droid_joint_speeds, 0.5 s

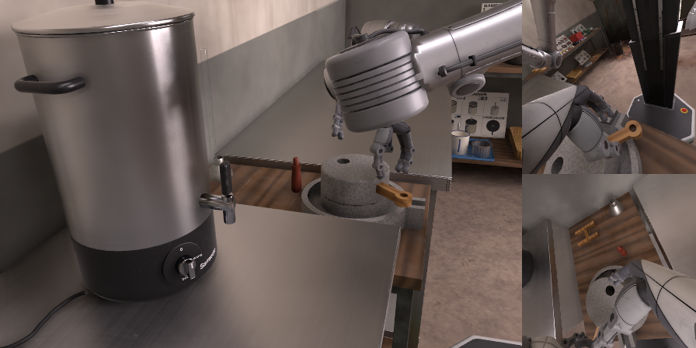R joints 18 38 -27 134 57 -84 115, 490 -90 1013, -19 88 -44, 62 -23 -75, 104, tips 9 -10 133, 25 113 135, 7 113 136, -11 43 72. L joints 64 43 -80 123 97 -62 -43, 392 37 942, -8 12 -99, 63 77 4, 47, tips 13 -19 134, 26 -82 135, 7 -82 135, -11 -44 70. Torso joints 829. Base. Camera 392 978 1366, 27 -86 -42, -96 -28 -5

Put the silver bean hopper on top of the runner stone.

[0.00, 0.00, 0.00, 0.00, 0.00, 0.00, 0.00, 0.00, 0.000, 0.000, 0.000, 0.000, 0.000, 0.000, 0.000, 0.000, 0.000, 0.000, 0.000, 0.000, 0.01, 0.01, 0.01, 0.01, 0.01, 0.00, 0.01, 0.54, 0.000, 0.000, 0.000, 0.000, 0.000, 0.000, 0.000, 0.000, 0.000, 0.000, 0.000, 0.000, 0.000, -0.003, -0.003, 0.022]
